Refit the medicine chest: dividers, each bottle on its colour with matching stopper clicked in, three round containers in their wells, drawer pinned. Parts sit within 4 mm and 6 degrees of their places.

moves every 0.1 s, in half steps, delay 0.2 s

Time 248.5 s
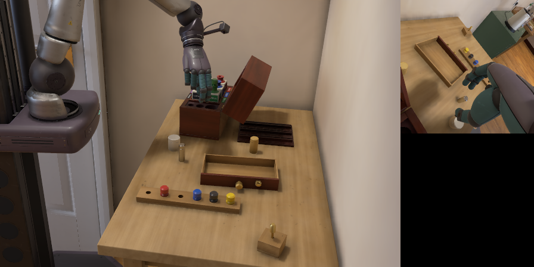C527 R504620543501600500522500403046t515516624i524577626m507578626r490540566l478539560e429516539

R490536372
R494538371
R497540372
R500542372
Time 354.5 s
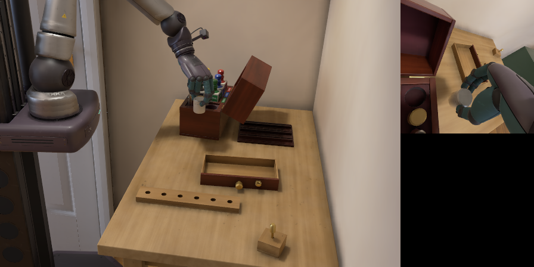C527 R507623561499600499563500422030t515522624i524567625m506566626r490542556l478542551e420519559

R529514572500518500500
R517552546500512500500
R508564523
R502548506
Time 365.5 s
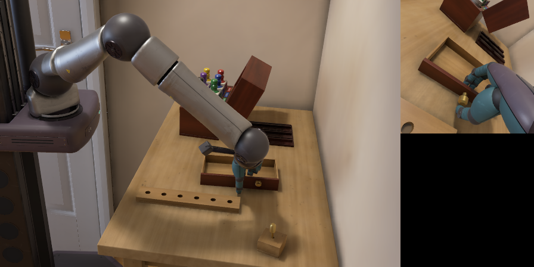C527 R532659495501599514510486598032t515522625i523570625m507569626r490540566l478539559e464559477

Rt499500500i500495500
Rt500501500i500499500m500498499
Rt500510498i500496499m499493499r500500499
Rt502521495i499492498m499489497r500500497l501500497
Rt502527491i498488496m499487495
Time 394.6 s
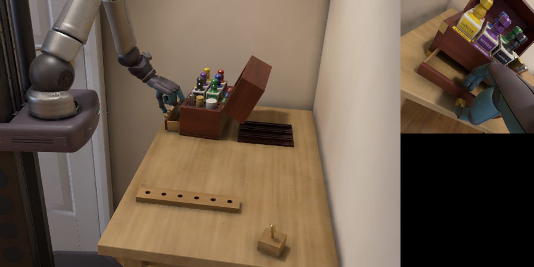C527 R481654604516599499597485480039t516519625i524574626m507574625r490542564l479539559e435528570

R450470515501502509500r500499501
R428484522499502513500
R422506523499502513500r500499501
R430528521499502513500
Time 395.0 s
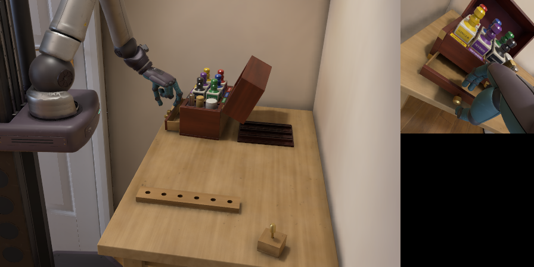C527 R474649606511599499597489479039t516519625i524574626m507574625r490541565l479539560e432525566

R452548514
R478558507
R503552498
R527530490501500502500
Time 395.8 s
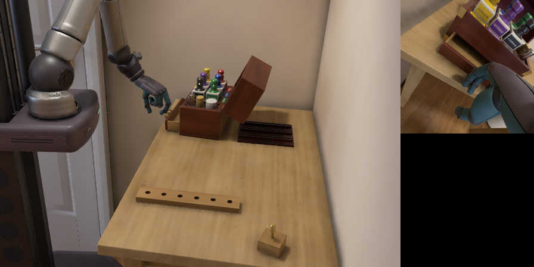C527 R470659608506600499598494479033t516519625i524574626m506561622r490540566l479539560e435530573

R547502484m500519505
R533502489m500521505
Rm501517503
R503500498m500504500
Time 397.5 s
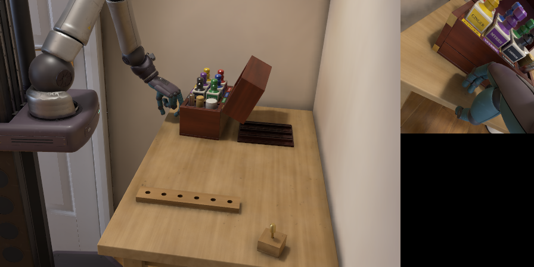C527 R479659606505600499597494478037t515519625i524574626m506570625r490540566l479539560e439530571

Rm500507501
hold
R501498497m500507501
R493492500
R482484502m501507501
R479466497
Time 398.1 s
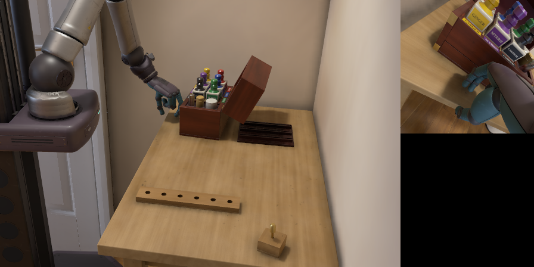C527 R478659606505600499597495478039t515520625i524574626m506574625r490540566l479539560e438530571

R479452490m500500499
R483456480m499496500
R483470473m499496500
R486486478m500497500
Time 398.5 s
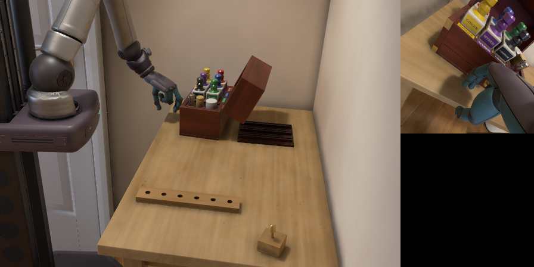C527 R475652604505600499597495478040t515520625i524574626m506576626r490540566l479539560e435526566

hold
hold
hold
hold
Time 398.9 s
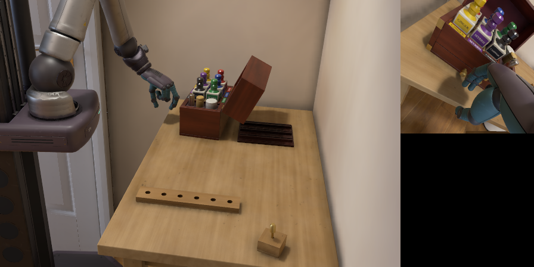C527 R474651602505600499597495478040t515519625i524574626m506574625r490540566l479539560e433524563

Rt499498500i499504501m500496498
Rt499488501i497514502m499483489
Rt499477500i495524500m499473471
Rt500473498i494526497m499476461
Rt501479497i494518496m501487466
Rm501498481
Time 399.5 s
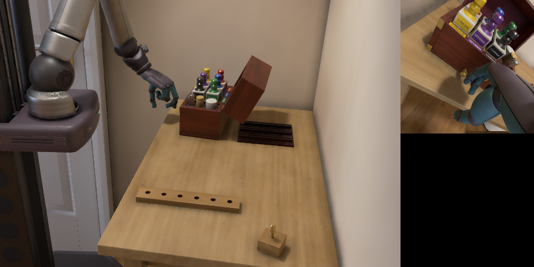C527 R474651602505600499597495478053t514504626i520593627m505551605r490540566l479539560e433524563

Rm501498492
Rm500499494
Rm500499496
hold
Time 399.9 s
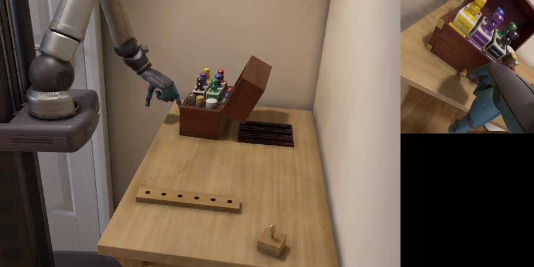C527 R474651602505600499597495478072t515488623i515606624m506544578r490540566l479539560e433524563

hold
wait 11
R498480497t500511502i500490502
R500460496t500518502i500482502
R500442496
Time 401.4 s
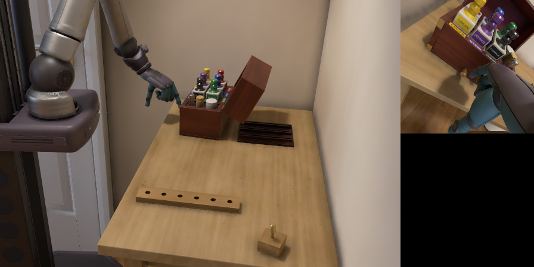C527 R474650602505600499597495478069t515490623i515604624m506544574r490540566l479539560e433524563

R501432494t500511500i500488500
R505416490t500511500i500489500
R510402482t500513500i500489500
R522394464t500512500i500489500
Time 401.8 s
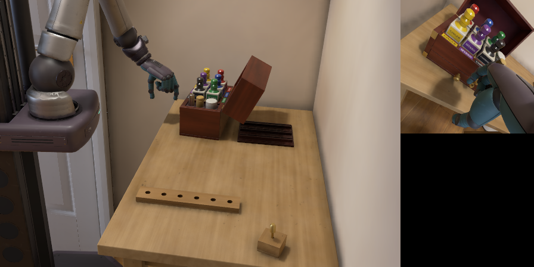C527 R474639602505600499597495478041t515508625i515584626m506544574r490540566l479539560e427518554

R535402447i500495500
R552434425t500501500i500496500
R561472406t500498500i500499500
R566502394t500504499i500492499m500500499r500500499l500500499
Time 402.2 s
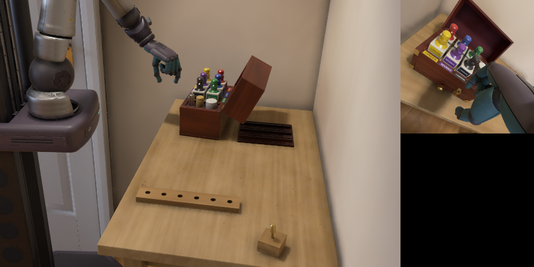C527 R480622594505600499597495478025t515519625i515575626m506544574r490540566l479539560e417513540

R564516388t500501500i500499500m500501500r499500500l500501500
R559516384t500502500m500500501
R553510379m500500501r500500501
R544498375
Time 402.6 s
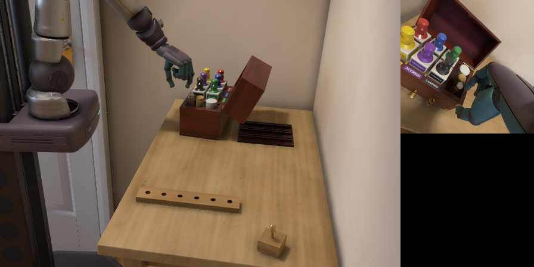C527 R491624575505600499598495478023t515520625i515572625m506544574r490540566l478539560e415512535

R536488373l500499500
R530484372
R525486375
R519498396
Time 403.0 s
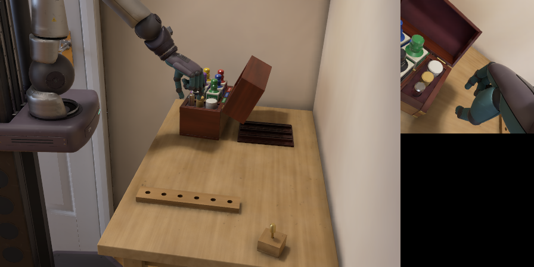C527 R498623554505600499598495478023t515520625i515573626m506544575r490540566l478539560e410512530

R513512423
R505514456
R502508480
hold
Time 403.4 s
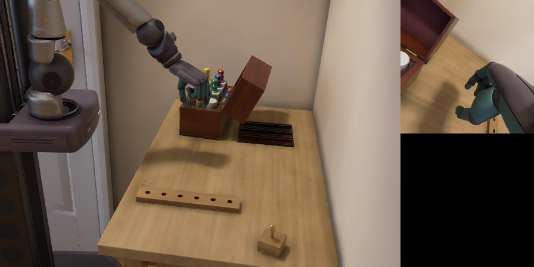C527 R501624539505600499597495478023t515520625i515573626m506544575r490540566l478539560e409512529

hold
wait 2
R500500500
R503500501503502501500
R508500502506502501500
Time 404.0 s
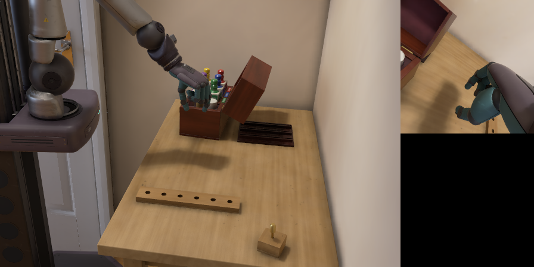C527 R501624538505600499597495478023t515520625i515573626m506544575r490540566l478539560e409512529

R511502502508504502500
R517502504513506501500
R521502503515508502500
R527500504517508501500
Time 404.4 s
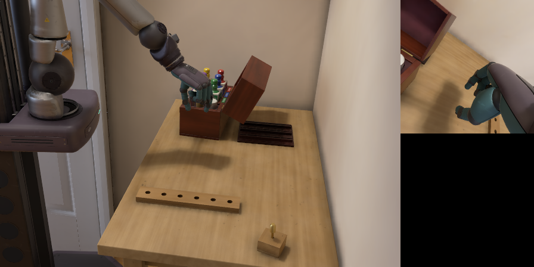C527 R504624539504600505597497475023t515520625i515573626m506544575r490540566l478539560e412512530

R534500505519510500500
R540498503521512496500
R549496499523514495500
R557492497525516491500e540506503
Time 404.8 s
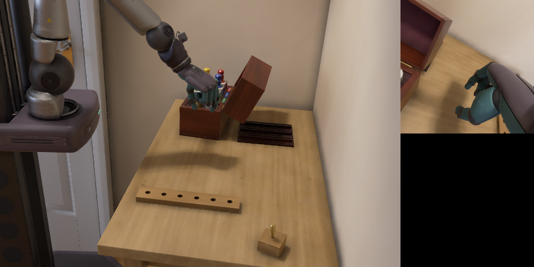C527 R509625540505599514595500470023t515520625i515573626m506544575r490540566l478539560e417512530

R566490491527518490500e543508504
R573486484525520487500e545510504
R578484474524522482500e549512499
R585482462523526481500
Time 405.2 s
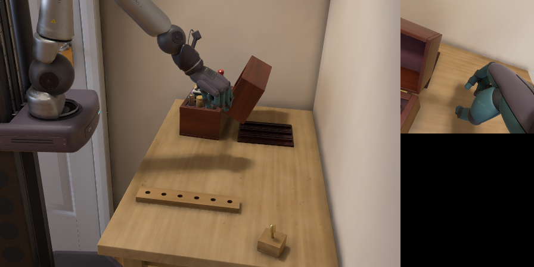C527 R520623540512595528592500460023t515520625i515573626m506544575r490540566l478539560e424514531

R588480449521528477500
R591478435518532477500e553518490
R589478420517536475500e554520487
R588480404514542474500e555522482
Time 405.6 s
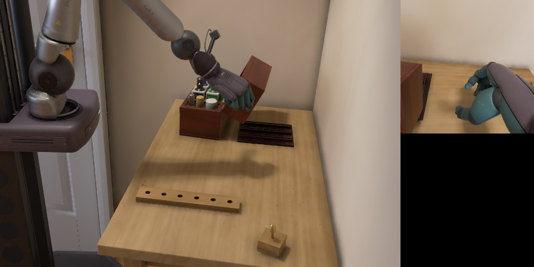C527 R536620533529589536584495446023t515520625i515573626m506544575r490540566l478539560e433516530

R584482385510546475500e556524481
R573488376507548477500e554524480
R559492365504550481500e553526478
R545500358504552483500e550528475
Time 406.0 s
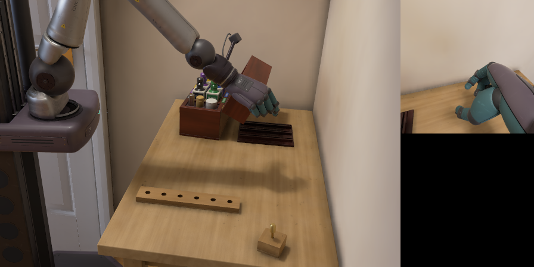C527 R552617515550580532566488426023t515520625i515573626m506544575r490540566l478539560e442520526

R531508355501554487500e549530473
R517516354501556490500e548530472
R503522356501556494500e546530471
R489530360502554499500e542532469
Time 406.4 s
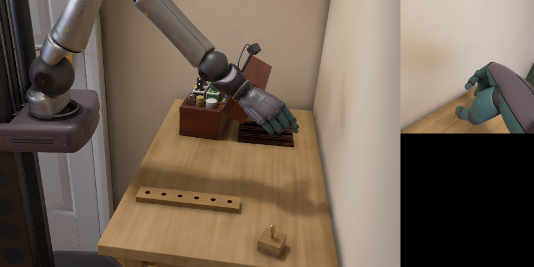C527 R559617489564575515539485409023t515520625i515573626m506544575r490540566l478539560e451525521

R478536369502552503500e537532469
R469542380504550507500e535532469
R462544392508548509500
R458546404509544511500
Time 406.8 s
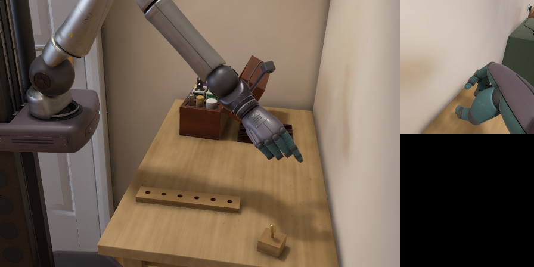C527 R557623465565576496509487401023t515520625i515573626m506544575r490540566l478539560e458530516

R455546415509540511500
R455546429509536511500e523526473
R456544442512532511500e521524477
R460542452512528511500e518522479
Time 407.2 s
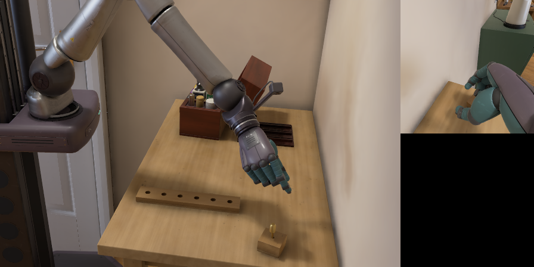C527 R549632449558580485485492401023t515520625i515573626m506544575r490540566l478539560e462535510

R464538461511524510500e516520480
R469532470510520508500e513518483
R474526478509516506500e509514485
R479520485508512505500e507512489
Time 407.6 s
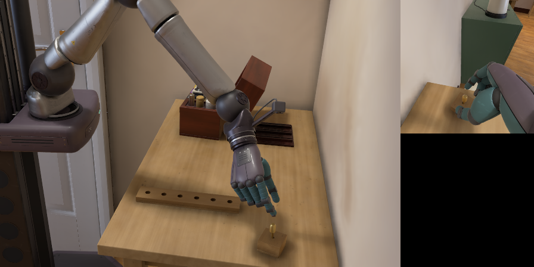C527 R543639441550585482470497405023t515520625i515573626m506544575r490540566l478539560e464538507

R485512491505508504500
R491506494
hold
hold
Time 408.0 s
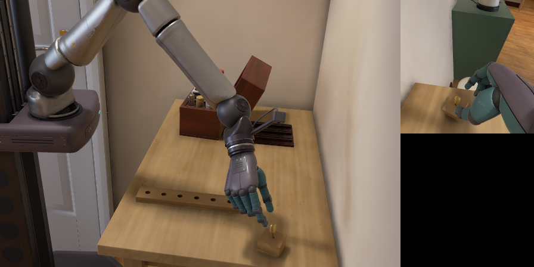C527 R540642439547587482465500407023t515520625i515573626m506544575r490540566l478539560e465540505

R498498501
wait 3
R507512500t500506500i500494500
R516524499499502498500
R519534497i500494500
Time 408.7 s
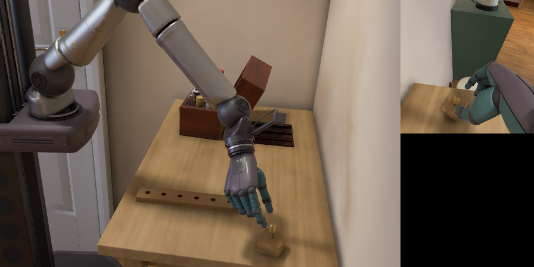C527 R540643439546587482464500407021t516521625i515572626m506544575r490540566l478539560e466540505

R518534495t500505500i500494500
R512522497t500505500i500494500
R506510498t499505500i500494500
Rt499505500i500494500
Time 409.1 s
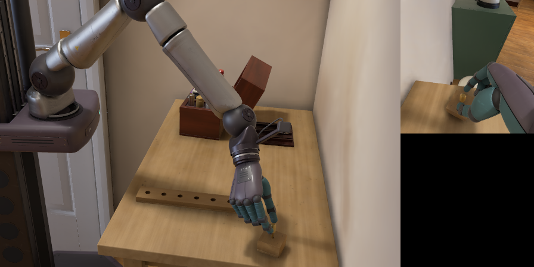C527 R544648438547587481464500407010t516528625i516564626m506544575r490540566l478539560e470545504

Rt499505500i500494500
Rt500505500i501493500
Rt500501500i500495500
Rt501505498i501494498m500500499r500500499l501500499
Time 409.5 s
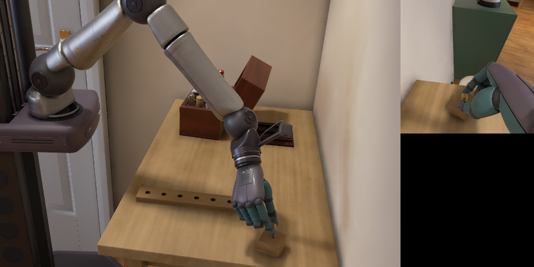C527 R544649438547586481464500407003t515533625i516558626m506544575r490540566l478539560e470546504

Rt501510497i502490496m500500497r500500497l501501498
Rt501514495i502489495l501501497
R498496501m500500497r500500497
R498482501t502514496i502488496m500500497r500500497l501500498
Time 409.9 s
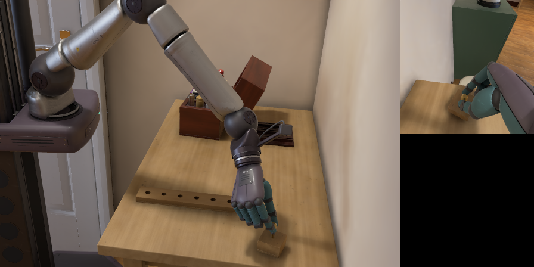C527 R544649438547586481464500407001t515534624i516557626m506544572r490540564l479540557e470546504

R497466499t501509498i501490497m500500497r500500497l500500498
R497454499t501506499i501493498m500500497r500500497l500500498
R497452499m500500497l500500498
R497466499m500500497r500501498l500501498
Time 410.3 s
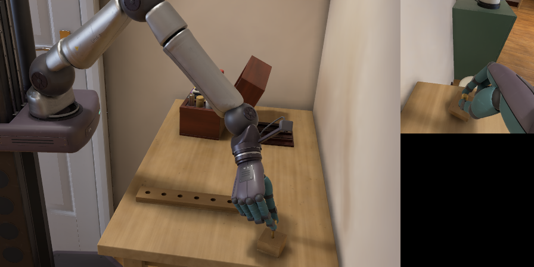C527 R544644438547586482464500407002t515534625i516557626m506544569r490540561l479540555e468543504

Rl500501499
R498494501
hold
hold
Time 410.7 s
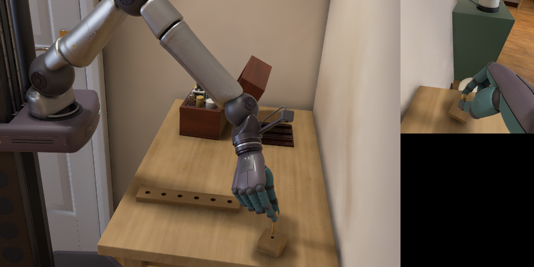C527 R544640438547586481464500407002t515533625i516557626m506544566r490541559l479541553e466541504

hold
R490482518
R481468538500498500500
R467462571500496500500
R451468595501496502500
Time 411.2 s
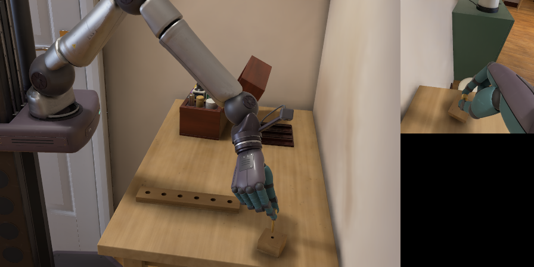C527 R542637442547586482464500407002t515533625i516557626m506544566r490541559l479541553e464539506

R444478614501496502500
R443484619501496502500t501508498i501492498r499501500e457452563
R441490620501496502500t501510497i501491497r499501499
R441494620501494502500t502511497i502490497m500501498l500501499
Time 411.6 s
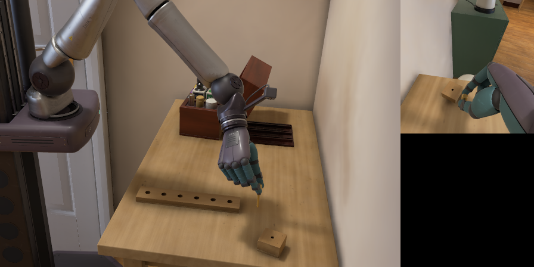C527 R535634459547587483466500406002t515533625i516557626m506544566r490541559l479541553e457530515

R441498620501494502500t502512497i502489496r500501498l500501498
R441498620501494502500t502513496i502488495m500501498
R441498620501496502500i502487495m500500498r500501498
R443496619501496502500r500501499l500500499
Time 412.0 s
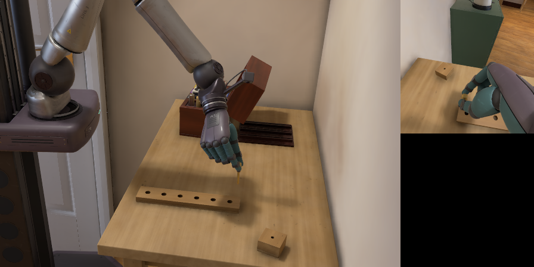C527 R525633480547587485470500405002t515534625i516557626m506545564r490542557l478542552e449523524

R444496621501496502500r500501499
R447492621501496502500
R447488621501496502500
R448486623503496501500
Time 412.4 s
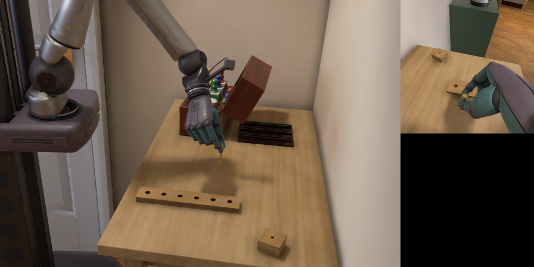C527 R514632505547587486472500404001t515534625i516557626m506545563r490543556l478542551e442520530

R450482622501496502500
R451478621501496502500
R454472622501496502500
R456468621
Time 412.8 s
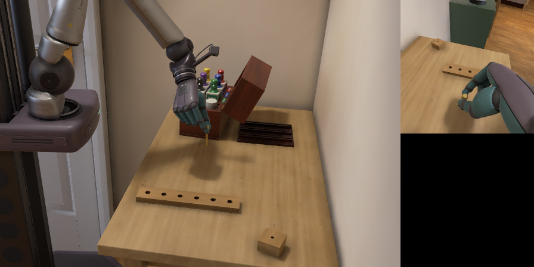C527 R507629523546588488474500403001t515534625i516557626m506545563r490543556l478542551e437518535

R458462621503496501500
R462460619
R464452618
R468448617
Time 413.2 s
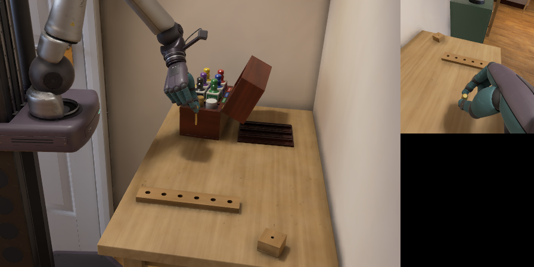C527 R500623545546588489476501403001t515534625i516557626m506545563r490543556l478542551e433517538

R469448619
R469456619500498500500
R470474621
R471498618
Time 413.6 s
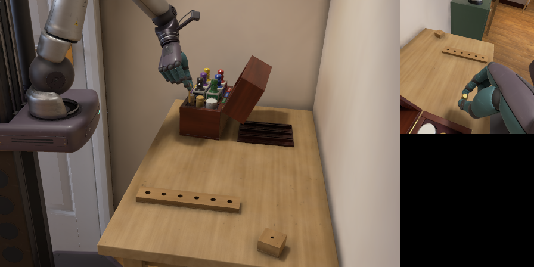C527 R494614569546588490477501403001t515534625i516557626m506545563r490543556l478542551e433517543

R476536603e540536570
R480568581
R486580552t501509497i501491497
R491576527t501506498i501494498m500500501r500500501l501500501
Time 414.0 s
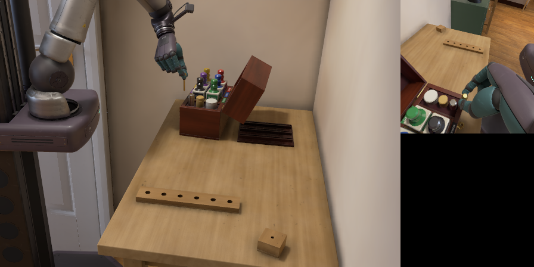C527 R490619585546588490477500403001t515534625i516557626m506545563r490543556l478542551e440523554

R495566510t501507498i501493498m500500502r500499502
R497556502i501494498m500499503l501499502
R497538499r500499502
Rt501507498
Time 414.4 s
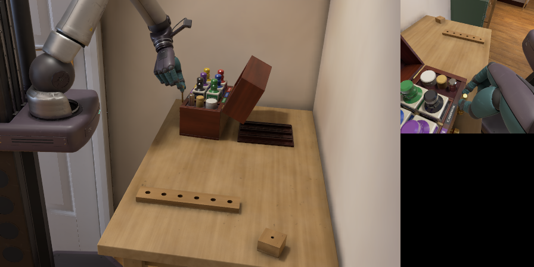C527 R489631589546588490477501403002t515534624i516557626m506545565r490542558l478541552e445529561

hold
hold
hold
R498500497
